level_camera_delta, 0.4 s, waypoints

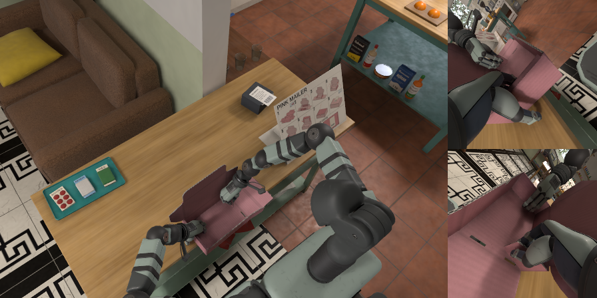R 80 1266 575, 2 100 -2, -85 0 -53, 0, tips 12 25 103, 17 34 102, 4 33 103, -10 38 102. L -50 1278 435, 0 100 -1, -75 -1 -66, 63, tips 12 -2 104, 17 -78 106, 3 -77 105, -11 -77 102. Base. Camera 2120, 4 83 55, 100 -5 0

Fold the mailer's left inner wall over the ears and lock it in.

R500494496504494513500t500499500i500501500m500501500r500502500 L500516500499500501499t500500500i500501500m500500500r500499500 B500499500
